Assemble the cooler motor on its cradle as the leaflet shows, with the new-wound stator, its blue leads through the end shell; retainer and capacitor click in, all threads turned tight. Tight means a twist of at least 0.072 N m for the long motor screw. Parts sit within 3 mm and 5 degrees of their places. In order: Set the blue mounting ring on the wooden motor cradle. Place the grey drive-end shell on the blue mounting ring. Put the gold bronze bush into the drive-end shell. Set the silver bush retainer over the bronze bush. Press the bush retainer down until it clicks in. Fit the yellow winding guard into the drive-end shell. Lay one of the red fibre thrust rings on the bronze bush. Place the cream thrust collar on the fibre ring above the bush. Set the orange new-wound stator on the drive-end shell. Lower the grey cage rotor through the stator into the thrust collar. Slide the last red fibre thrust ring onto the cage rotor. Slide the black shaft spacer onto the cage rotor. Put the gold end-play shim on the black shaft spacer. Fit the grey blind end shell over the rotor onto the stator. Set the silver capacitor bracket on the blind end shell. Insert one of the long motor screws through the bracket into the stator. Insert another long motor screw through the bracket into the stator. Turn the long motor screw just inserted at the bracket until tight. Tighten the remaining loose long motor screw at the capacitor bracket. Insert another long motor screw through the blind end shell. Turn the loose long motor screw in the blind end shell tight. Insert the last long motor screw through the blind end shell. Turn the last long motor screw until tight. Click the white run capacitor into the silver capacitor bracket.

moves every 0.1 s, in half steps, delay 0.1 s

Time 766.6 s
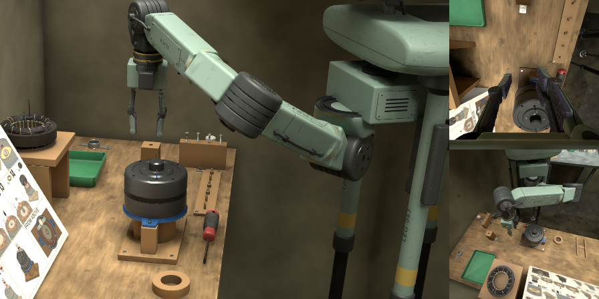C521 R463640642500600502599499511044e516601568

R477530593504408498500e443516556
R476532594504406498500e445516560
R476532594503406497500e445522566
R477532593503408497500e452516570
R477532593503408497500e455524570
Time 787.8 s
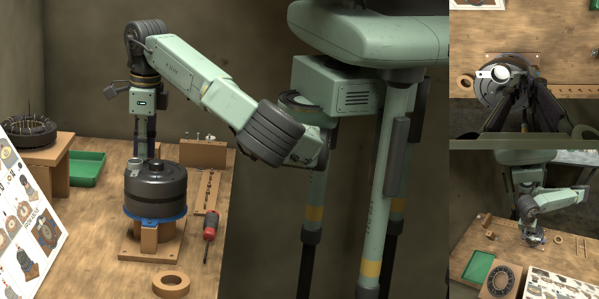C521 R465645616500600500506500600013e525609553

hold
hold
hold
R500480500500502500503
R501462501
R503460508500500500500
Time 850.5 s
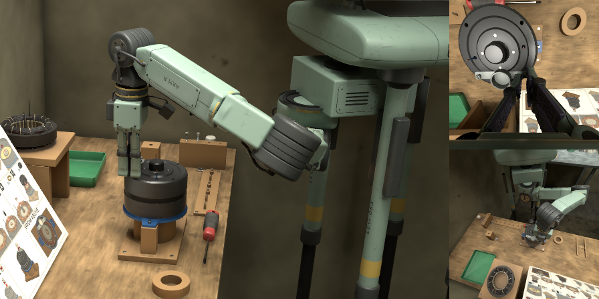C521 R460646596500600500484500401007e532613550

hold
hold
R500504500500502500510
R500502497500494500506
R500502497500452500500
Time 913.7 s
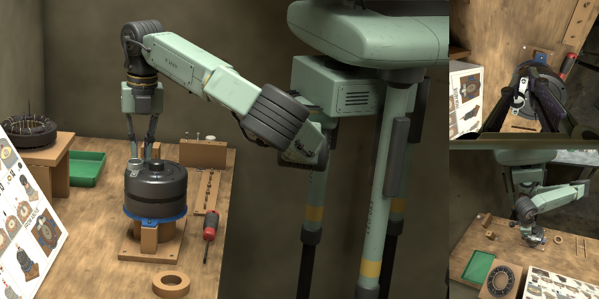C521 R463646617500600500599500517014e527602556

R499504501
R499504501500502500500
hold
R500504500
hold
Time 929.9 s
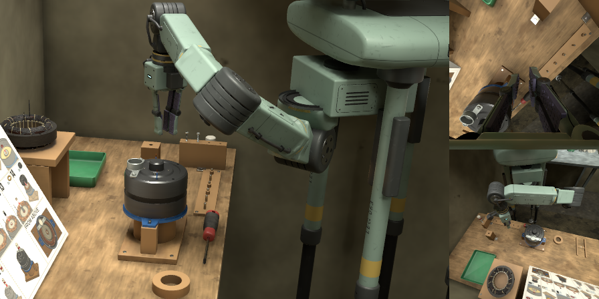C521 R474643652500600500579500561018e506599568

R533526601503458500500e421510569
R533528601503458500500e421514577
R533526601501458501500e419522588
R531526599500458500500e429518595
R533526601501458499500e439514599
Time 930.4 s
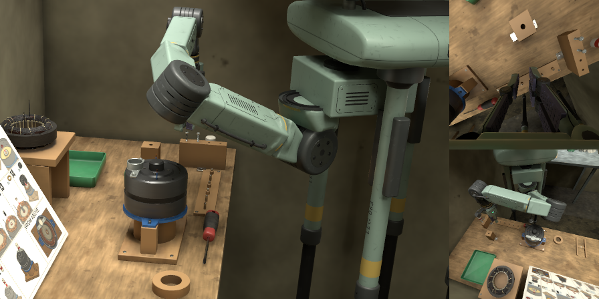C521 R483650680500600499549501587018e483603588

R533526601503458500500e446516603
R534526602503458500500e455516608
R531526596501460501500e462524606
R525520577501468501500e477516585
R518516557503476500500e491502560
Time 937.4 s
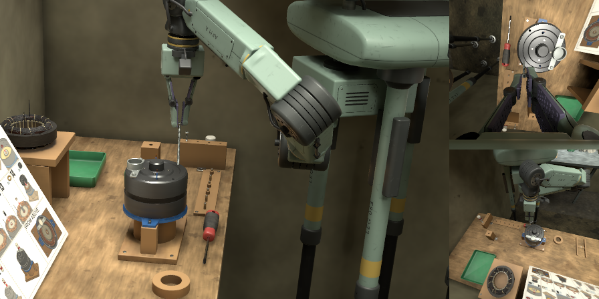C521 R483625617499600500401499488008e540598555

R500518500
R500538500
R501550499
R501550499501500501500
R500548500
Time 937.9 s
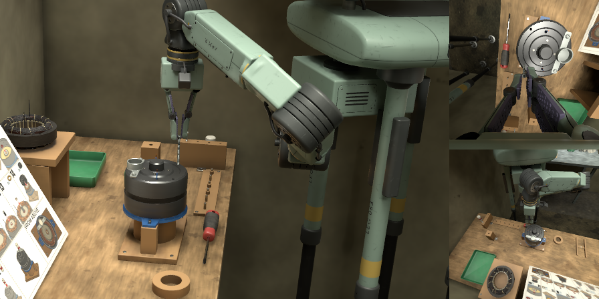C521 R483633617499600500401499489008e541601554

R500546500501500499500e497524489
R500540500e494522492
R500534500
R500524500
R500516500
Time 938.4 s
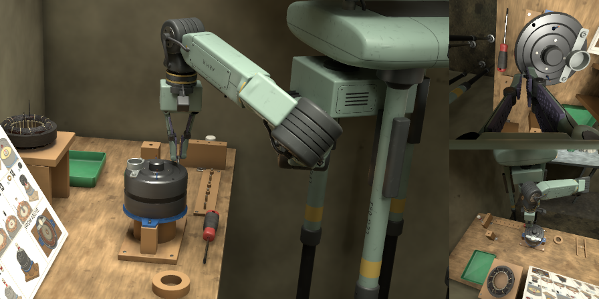C521 R483644617500600500401500488008e541606551

R500512500
R500510500
hold
hold
R503502500500546500500
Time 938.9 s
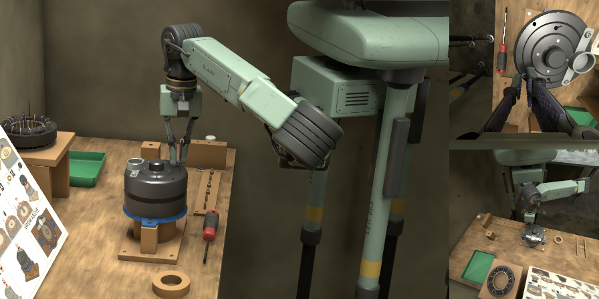C521 R483646616500600500401500488008e541607551

R506502500500594500500e480532490
R506502497500612500500e494516495
R506502497500614500500e507502498
R504502496500614500500e510496501
R504502496500612500500e513494501
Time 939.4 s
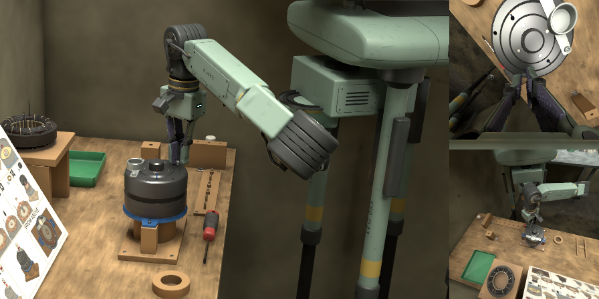C521 R485646616500600500426500567008e539611549

R503502494500614500500e506502500
R500502494500612500500e503502500
R500502494500614500500e504498501
R497502494500612500500e507494501
R497502494500614500500e499506499
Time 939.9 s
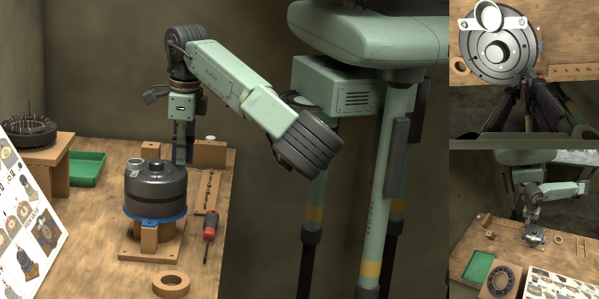C521 R485646614500600500522500598008e542611549

R496502496500612500500e499504499
R494502497500612500500e501496501
R494502497500612500500e500500500
R494502500500614500500e496502499
R493502502500612500500e497498500
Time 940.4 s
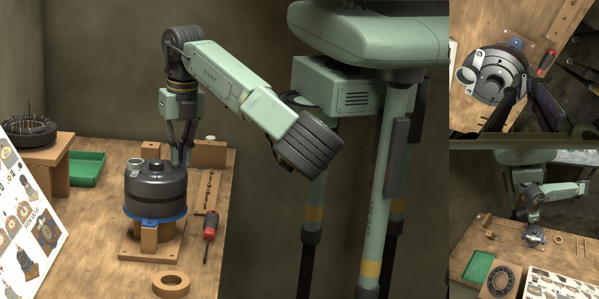C521 R484646613500600500596500529008e542611549

R494502503500610500500e494500500
R494502503500612500500e496498502
R495502506500614500500e492502500
R496502507500612500500e493498502
R496502507501614499500e493498502
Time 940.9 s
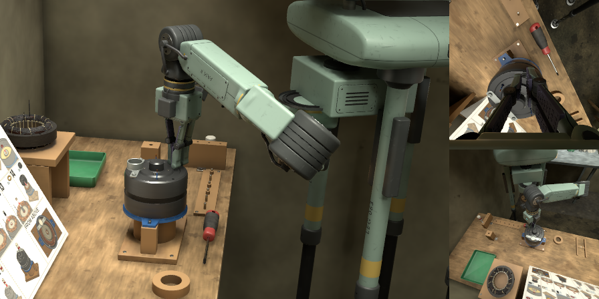C521 R482646613500600500574500432008e540611549

R499502507501614499500e494500500
R500502508500614500500e492504500
R502502507500606500500e486512498
R502502504500566500500
hold
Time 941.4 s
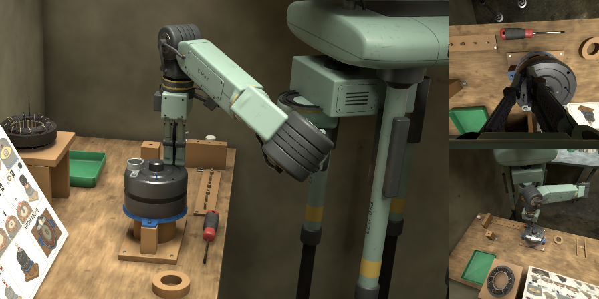C521 R482646615500600500484500401008e537612549

R501502501501504499500
hold
R501502501500500500510
R501500501500500500506
hold
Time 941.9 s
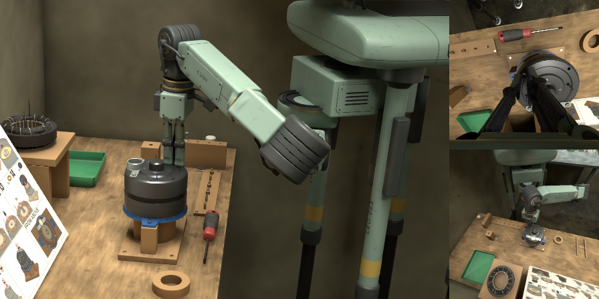C521 R482646615500600500479500402011e536614549

hold
R499500499500492500500
R500500497500452500500e529468507
R501500496500410500500
R503500494500388500500
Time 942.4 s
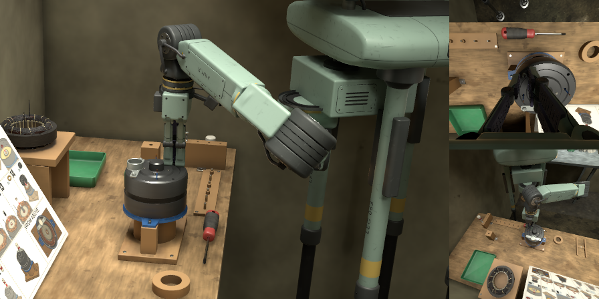C521 R482646615500600500503500400014e539611550

R501500493500386500500e539460514
R504500493500384500500e520486505
R504500496501386501500e508504497
R506500497500386500500e506506497
R507500498500386500500e507502498
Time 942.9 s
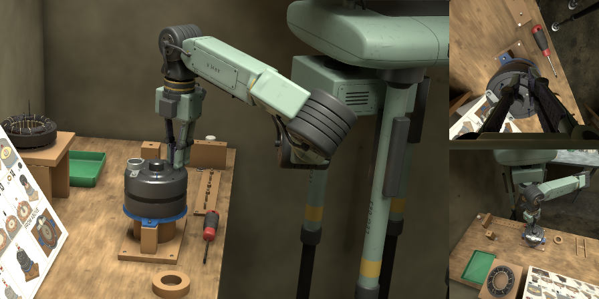C521 R483646613500600500589500455014e547602552

R506500500500386500500e508498500
R506500500500386500500e509494502
R506502503500386500500e509496502
R506500503500386500500e506496503
R504500504500384500500e500500500
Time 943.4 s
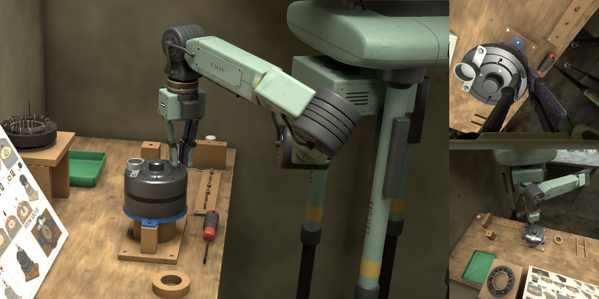C521 R484646614500600500583500556014e549601553

R503500506500386500500e496502499
R503500506500386500500e494504497
R503500506500386500500e496502499
R500500506500386500500e496498502
R499500507500384500500e493498502
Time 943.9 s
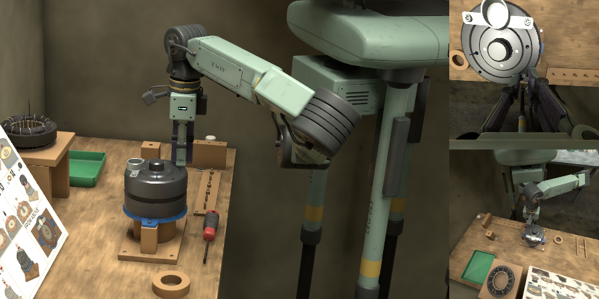C521 R485646615500600500489500599014e549602552

R496500507500386500500e490502499
R496502504500386500500e490502499
R494500503500384500500e490504499
R494500503500392500500e489506498
R496500502500434500500e490508496
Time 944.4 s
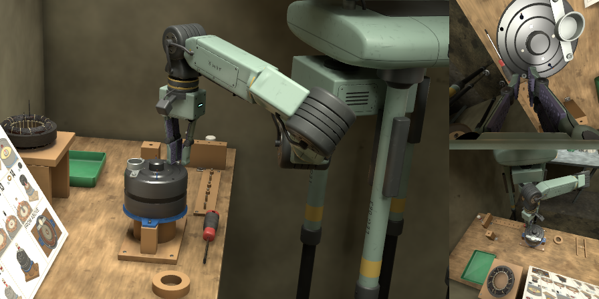C521 R484646616500600500408500538014e546602553

R499500501500476500500
hold
hold
R500500500500502500493
hold
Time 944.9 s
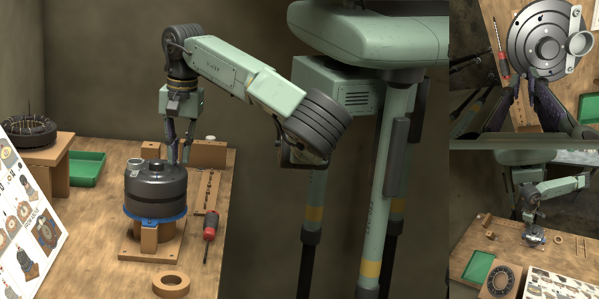C521 R484646616500600500402500520014e545602552

hold
hold
hold
R500500500500500500497
R501500499500508500500
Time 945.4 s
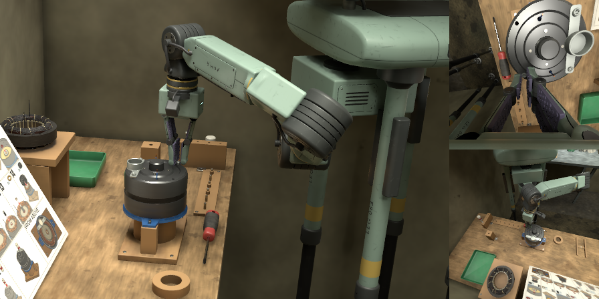C521 R484646616500600500402500520008e545602552

R503500497500546500500
R506500497500588500500
R504500496500608500500e470550483
R504500496500612500500e493520493
R503500494500610500500e508500500
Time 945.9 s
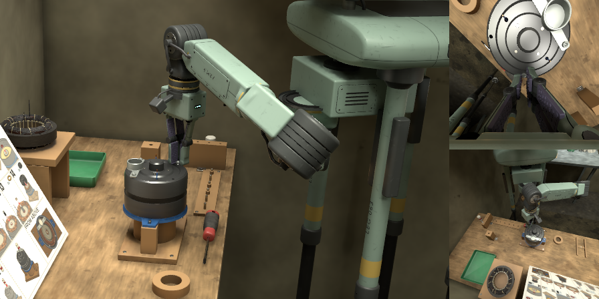C521 R485646616500600500434500575008e540611549

R501500493500612500500e507502498
R500500494500612500500e504502498
R498500493500612500500e507496501
R497500494500610500500e509492502
R496498496500610500500e499502499
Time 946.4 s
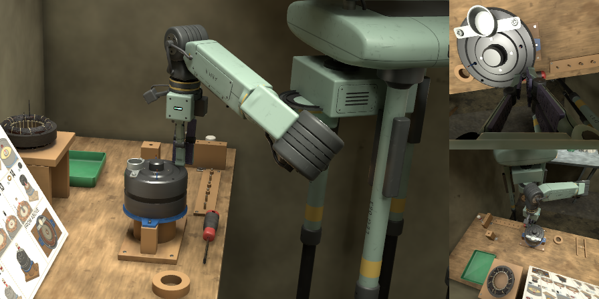C521 R485646614500600500532500595008e542611549

R496498496500612500500e496504499
R494498497500612500500e501496501
R493498499500612500500e499496501
R494498500500614500500e496498502
R493498502501612501500e499498501
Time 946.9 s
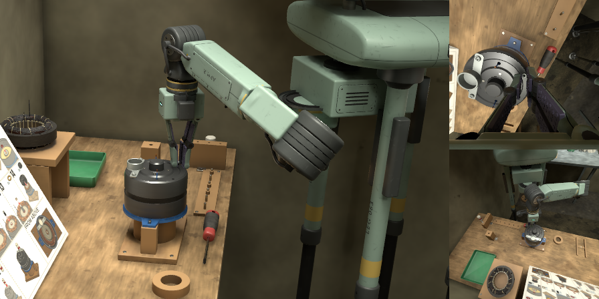C521 R484646613500600499598500520008e542611549

R494498503501614499500e494500500
R493498505500614500500e494494503
R495496506500610500500e492500500
R497496506500610500500e487506499
R499496507501614499500e489502500
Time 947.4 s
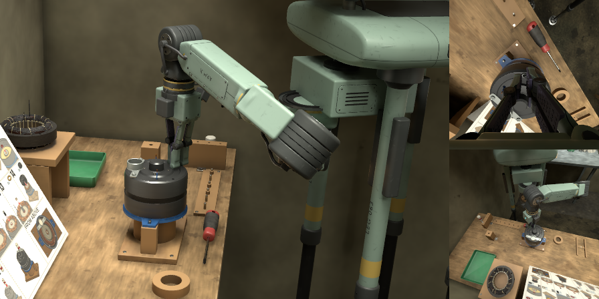C521 R482646613500600500567500425008e540611549

R499496507501614499500e497492503
R500496508500612500500e497494503
R502496507500610500500e483514498
R503496506500606500500e466538493
R503496503501568499500
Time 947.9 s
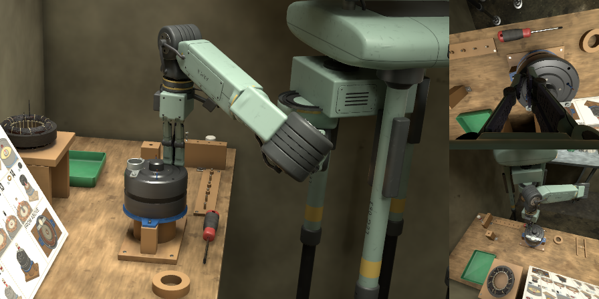C521 R482646615500600500469500405008e537612549

R501496501
R501496501500502500500
hold
R501496499500500500506
hold
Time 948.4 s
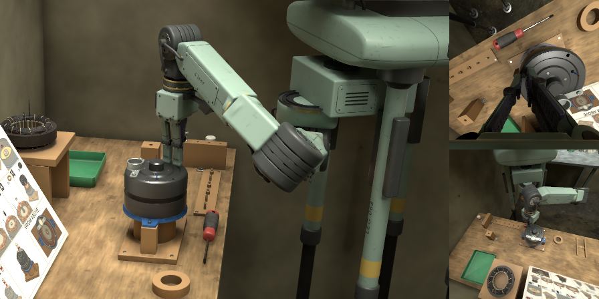C521 R482646616500600500451500413008e533617548

hold
R500498500
R500502500500492500500
R500502497500454500500
R500500494500412500500e546444512
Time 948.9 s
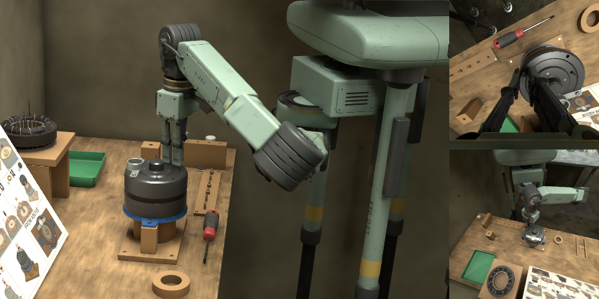C521 R482646615500600500456500410014e534617548

R500498494500392500500
R500500494500388500500e559428524
R500500494500386500500e539454517
R503500494500386500500e516490504
R504500496501390501500e508504497
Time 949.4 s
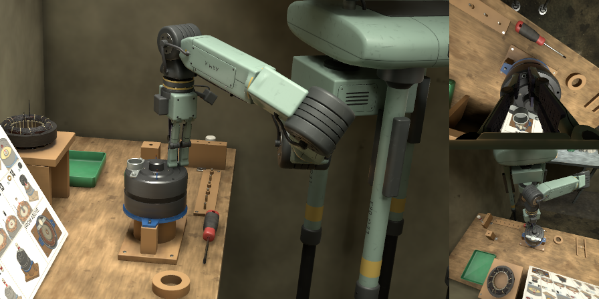C521 R482646614500600499553499415014e546602553

R504500496501390501500e508506497
R506500497500388500500e510498501
R507500498500388500500e507498501
R507500501500388500500e507496501
R507500501500388500500e506498500
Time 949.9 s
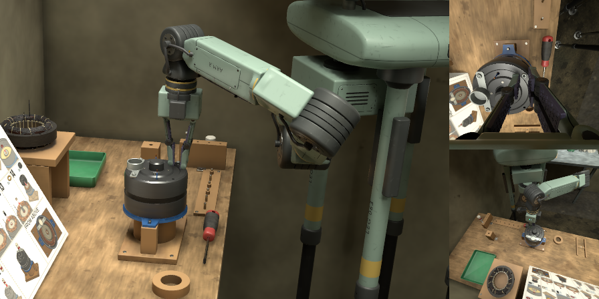C521 R484646613500600500600500502014e548602553

R504500501500388500500e501502499
R504500504500388500500e499504499
R504500504500388500500e501500501
R504500504500390500500e501500501
R503500506500388500500e496502499
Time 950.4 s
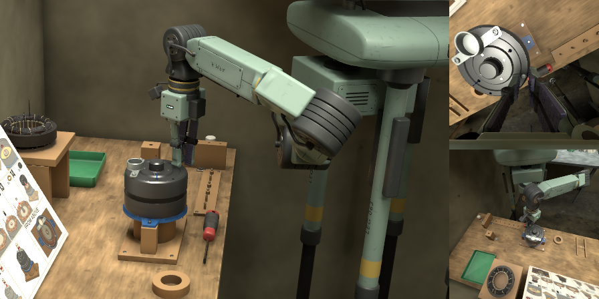C521 R485646614500600500549500587014e549602553

R502500507500388500500e491504498
R499500507500388500500e489504498
R497502506500390500500e497494503
R497502506500388500500e499492504
R496500504500390500500e494500500
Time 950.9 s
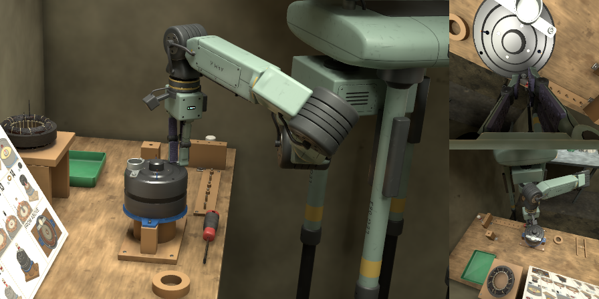C521 R485646616500600500449500586014e548601553

R494500503500390500500e489504498
R494500503500396500500e490502499
R497500503500434500500
hold
hold
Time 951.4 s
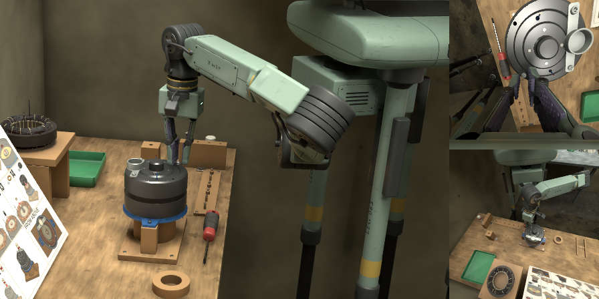C521 R484646616500600500402500522014e546601553

hold
R499500499500500500493
hold
hold
R500500500
hold
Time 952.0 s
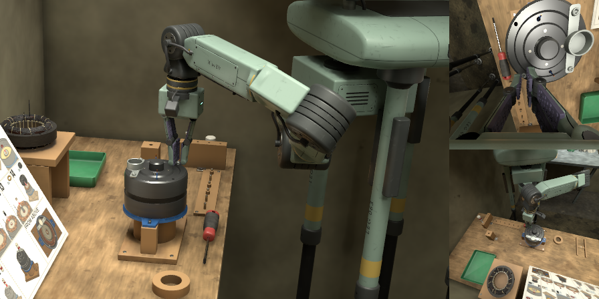C521 R484646616500600500402500522008e546601553

R500500500500500500497
R501500499500526500500e485524489
R504500498500570500500
R506500497500600500500
R504500496500610500500e474544484
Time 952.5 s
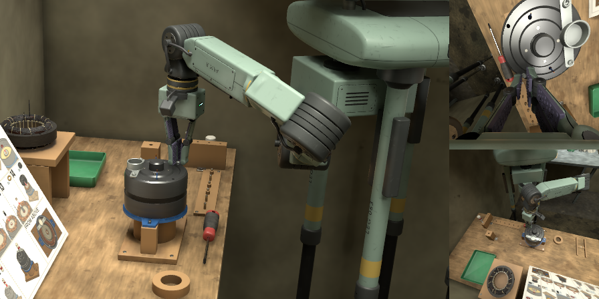C521 R484646616500600500410500544008e543606551

R503500494500610500500e500512494
R503500494500610500500e510500498
R501500493500610500500e507504498
R500500494500612500500e507502498
R498500493500614500500e508496500
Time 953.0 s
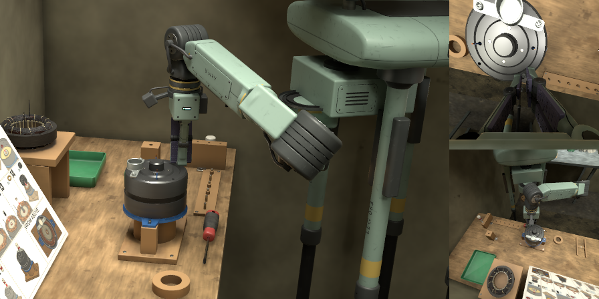C521 R485646615500600500492500600008e541612549

R497500494500612500500e510492501
R497500494500612500500e499500501
R496500496500610500500e497502500
R494500497500610500500e496504499
R494500497500612500500e494502500
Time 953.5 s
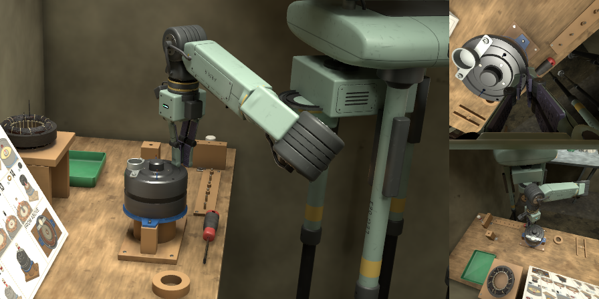C521 R484646613500600500582500557008e542611549

R494500500500614500500e496498502
R493502502500612500500e496496502
R494502503500610500500e496496502
R494500503500612500500e493498502
R496500504500614500500e496498502
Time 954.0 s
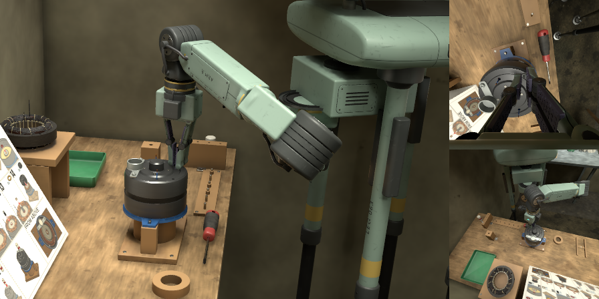C521 R483646613500600500591500458008e541611549

R497500506500612500500e492502500
R497500506500610500500e490504499
R499500507500612500500e493502499
R500500506500614500500e493504499
R502500507500612500500e486514498
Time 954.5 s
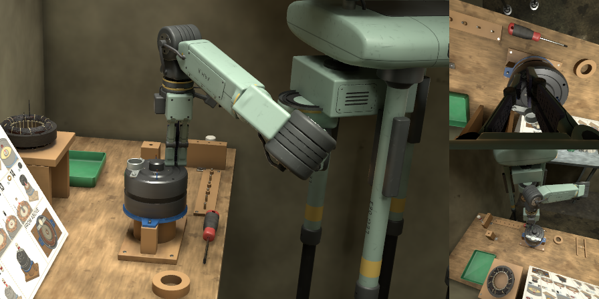C521 R482646614500600500509500400008e538611549

R502500504500586500500e481522497
R501500501501544499500
hold
R500500500500500500500
hold
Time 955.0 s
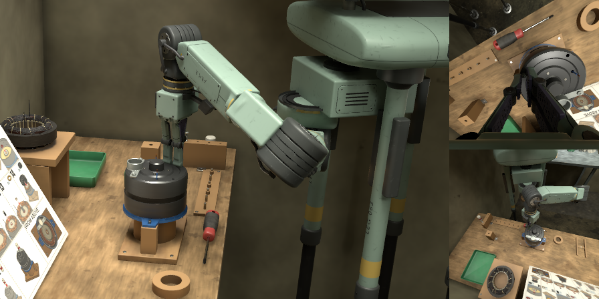C521 R482646615500600500450500413008e535615549

R500500500500498500506
hold
R500500500500500500500
hold
R499500499500476500500
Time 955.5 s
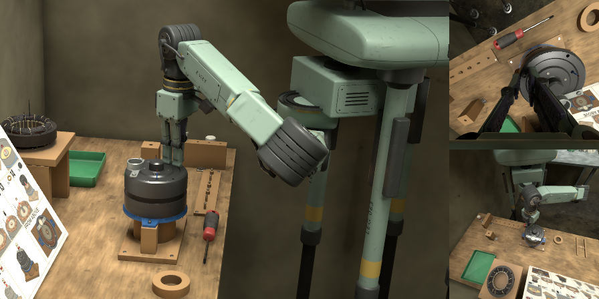C521 R482646615500600500451500413014e535615549

R498500496500430500500e536456508
R500500494500400500500
R501502493500390500500
R501502493500388500500e539458517
R501502493500390500500e521484506
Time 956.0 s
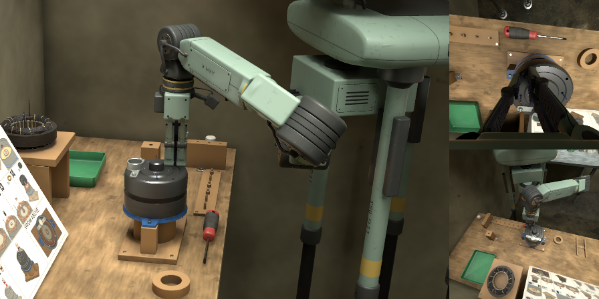C521 R482646614500600500514500401014e544604552

R503502494500388500500e507504498
R504502496500386500500e508502500
R506502497500388500500e507502498
R507500498500390500500e510498501
R507502498500388500500e508500500
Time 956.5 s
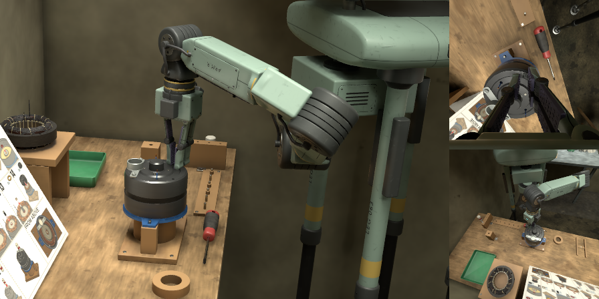C521 R483646613500600500592500462014e548602552

R506502500500390500500e506500500
R506500503500390500500e504498501
R506500503500388500500e501502499
R506500503500388500500e497506497
R504500504500388500500e494506497
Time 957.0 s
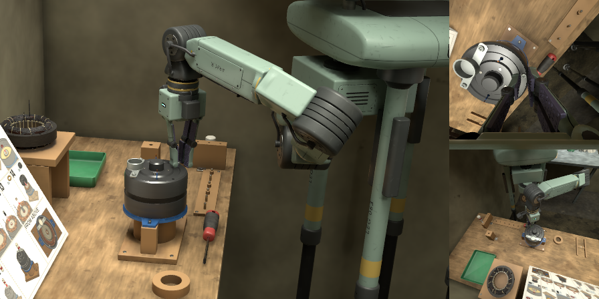C521 R484646613500600500580500561014e549601553

R503500506500390500500e500496503
R502500507500388500500e499496501
R500500506500388500500e494500500
R497502506500386500500e491504498
R497502506500386500500e489504498
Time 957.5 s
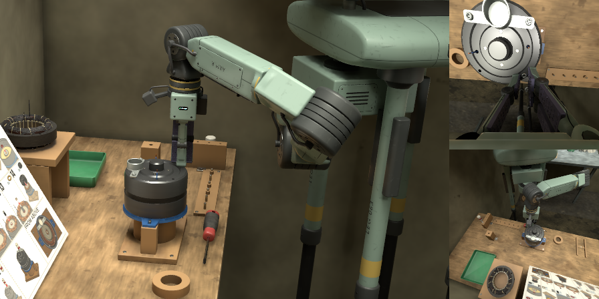C521 R485646615500600500488500599014e548601553

R497500506500388500500e489506498
R496502504500390500500e496496502
R494502503500388500500e497494503
R494502500500414500500e496498502
R497500500500458500500
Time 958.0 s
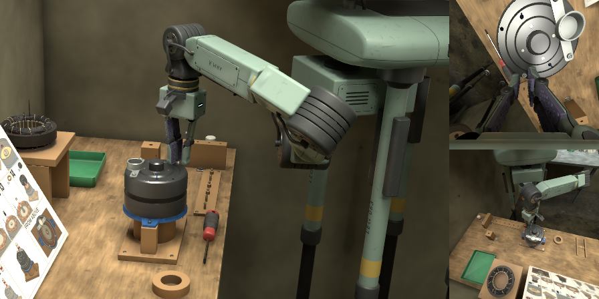C521 R484646616500600500408500539014e547601553

hold
hold
R500502500500500500493
hold
hold
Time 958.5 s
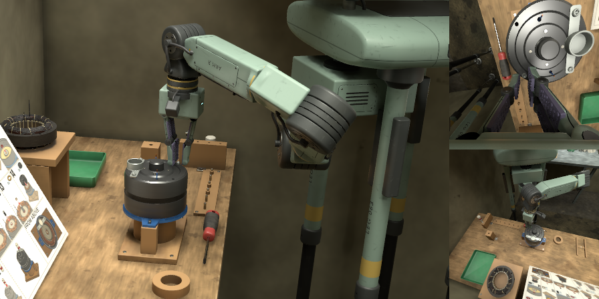C521 R484646616500600500402500521014e546601553

R500500500
R500500500
hold
R500500500500508500500
R503500500500546500500
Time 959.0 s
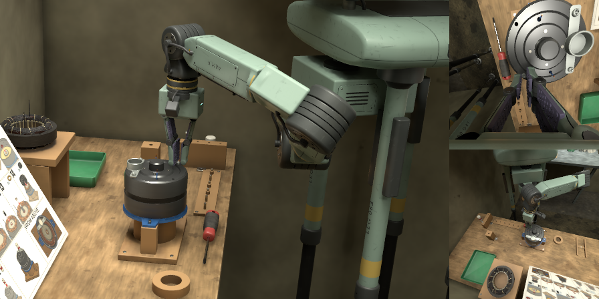C521 R484646616500600500402500522008e546601553

R504500498500588500500e458564475
R506500497500608500500e462560479
R504500496500612500500e487528491
R503500494500612500500e507502498
R503500494501610499500e504504498
